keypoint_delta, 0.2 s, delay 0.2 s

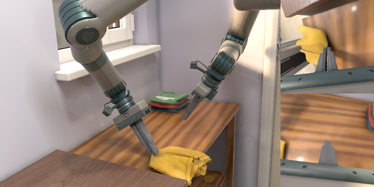R 154 430 1175, -49 83 28, 49 0 87, 0. L 20 477 972, 48 84 -27, -73 55 41, 3. Base. Camera 1285, -1 27 96, 100 5 0

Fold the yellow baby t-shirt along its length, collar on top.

R500500500 L484497513486508507494506503 B500500500
